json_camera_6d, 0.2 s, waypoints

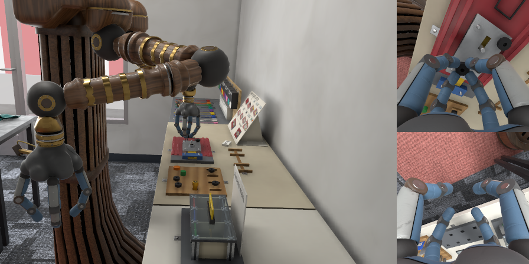R -350 198 821, -5 96 29, 93 -6 37, 60, tips 0 -40 179, 40 0 179, 0 40 179, -40 0 179. L -62 11 1818, -5 96 28, 23 -27 94, 22, tips 0 20 178, 21 0 179, 0 -22 179, -21 0 178. Base. Camera 644, 5 -96 -29
{"right": {"position": [-0.350, 0.198, 0.821], "rotation": [-0.373, -0.289, 0.882, 0.926, -0.063, 0.372], "gripper": 0.060, "thumb": [0.000, -0.040, 0.179], "index": [0.040, 0.000, 0.179], "middle": [0.000, 0.040, 0.179], "ring": [-0.040, 0.000, 0.179]}, "left": {"position": [-0.062, 0.011, 1.818], "rotation": [-0.972, -0.112, 0.206, 0.229, -0.266, 0.937], "gripper": 0.022, "thumb": [0.000, 0.020, 0.178], "index": [0.021, 0.000, 0.179], "middle": [0.000, -0.022, 0.179], "ring": [-0.021, 0.000, 0.178]}, "base": [0.000, 0.000, 0.000]}

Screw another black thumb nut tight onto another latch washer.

{"right": {"position": [-0.350, 0.198, 0.821], "rotation": [-0.374, -0.289, 0.881, 0.926, -0.062, 0.372], "gripper": 0.060, "thumb": [0.000, -0.039, 0.179], "index": [0.040, 0.000, 0.179], "middle": [0.000, 0.040, 0.179], "ring": [-0.040, 0.000, 0.179]}, "left": {"position": [-0.068, -0.001, 1.861], "rotation": [-0.997, -0.065, 0.031, 0.048, -0.291, 0.956], "gripper": 0.007, "thumb": [0.000, 0.006, 0.171], "index": [0.000, -0.001, 0.167], "middle": [0.000, 0.000, 0.167], "ring": [-0.003, 0.001, 0.168]}, "base": [0.000, 0.000, 0.000]}
